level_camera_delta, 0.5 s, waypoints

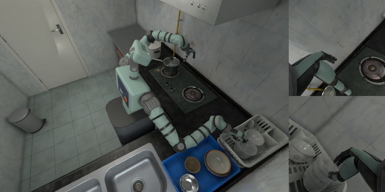R 582 892 342, 46 84 -29, 69 -54 -47, 29, tips 12 19 104, 18 60 105, 3 60 105. L 329 658 924, 0 100 0, -89 0 -45, 81, tips 13 10 103, 18 -89 104, 3 -90 105. Base. Camera 1061, -4 77 64, 100 5 0

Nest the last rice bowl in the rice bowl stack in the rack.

R441441547500500500499t501500500i500500500m501499500 L500500500500500500500 B500500500
